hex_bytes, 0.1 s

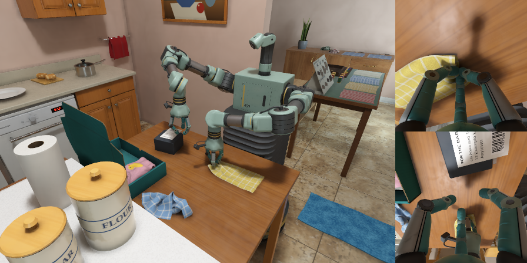R -90 564 995, 0 100 0, 92 0 38, 42, tips 0 -20 147, 41 23 147, -17 10 147. L 68 694 906, 0 100 0, -79 0 61, 0, tips 0 2 146, 9 -7 145, -5 -6 146. Base. Camera 710, -1 50 87, 100 1 0

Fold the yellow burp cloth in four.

800800800800800800B4C8008008008008008008008008008037F37B47B77FF801BA2800800800800800800800800800800800800
